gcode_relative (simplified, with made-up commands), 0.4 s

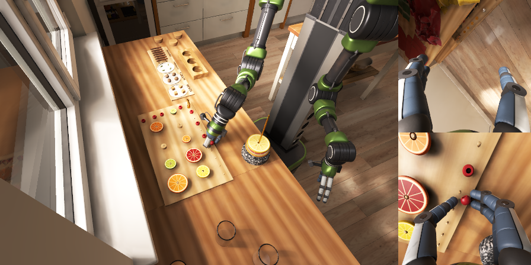R 619 93 866, 3 -13 -99, -95 -30 1, 23, tips 0 -21 146, 12 19 147, -12 19 147. L 289 478 717, 31 34 -89, -76 -47 -45, 126, tips 0 75 145, 12 -74 147, -12 -74 147. Base. Camera 956 525 1640, -33 -52 -79, -84 54 0

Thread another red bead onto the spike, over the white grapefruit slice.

T1 G91 G1 X-0.1 Y0.1 Z-0.5 A0.0 B0.0 C0.0 S0.0
T1 M100 (thumb) 0.0 4.6 0.5
T1 M100 (index) 0.0 -6.0 0.0
T1 M100 (middle) 0.0 -7.2 0.1
